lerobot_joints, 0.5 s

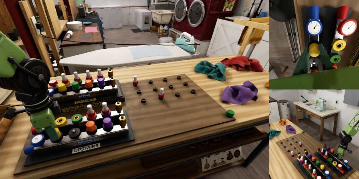R joints -14 20 130 0 30 45, 591 131 950, 0 -1 -100, 51 86 -1, 29. Torso joints 552. Base. Camera 459 -259 1367, 71 40 -59, 49 -87 0
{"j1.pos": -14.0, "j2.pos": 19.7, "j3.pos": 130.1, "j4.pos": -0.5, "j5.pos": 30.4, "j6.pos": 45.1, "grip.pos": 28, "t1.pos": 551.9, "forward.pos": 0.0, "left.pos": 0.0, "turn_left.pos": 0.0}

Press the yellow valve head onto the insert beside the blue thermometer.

{"j1.pos": -14.0, "j2.pos": 19.9, "j3.pos": 130.1, "j4.pos": -0.5, "j5.pos": 30.2, "j6.pos": 45.1, "grip.pos": 39, "t1.pos": 552.0, "forward.pos": 0.0, "left.pos": 0.0, "turn_left.pos": 0.0}
